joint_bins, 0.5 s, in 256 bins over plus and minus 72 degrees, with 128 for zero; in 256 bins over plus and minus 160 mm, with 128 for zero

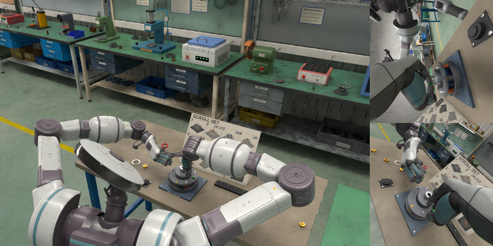R joints -22 125 69 132 76 -63 63, 625 -123 140, 0 0 -100, 95 31 0, 17, tips 22 39 153, 33 76 155, 9 77 155. L joints 142 42 -115 96 -5 57 19, 718 -11 121, 30 -81 -51, 92 39 -8, 0, tips 24 -42 132, 28 -70 135, 9 -55 81. Torso joints 304. Base. Camera -525 -457 1104, 83 25 -50, 29 -96 0

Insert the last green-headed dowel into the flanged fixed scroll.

128 128 128 128 128 128 128 36 128 128 128 128 128 128 128 128 128 121 123 132 121 130 146 112 0 128 128 128 128 128 128 128 128 128 128 128 128 128
